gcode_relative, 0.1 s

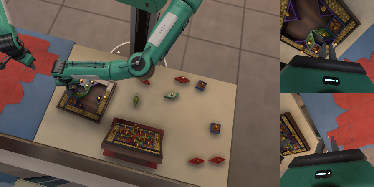R 532 -406 152, 0 0 -100, -8 -100 0, 24. L 534 -187 79, 0 1 -100, 48 -88 -1, 11. Base. Camera 806 247 1139, -33 -7 -94, -35 93 5

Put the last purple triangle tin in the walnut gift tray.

T2 G91 G1 X0.0 Y-0.2 Z-2.3 A0.0 B0.0 C0.0 S0.0
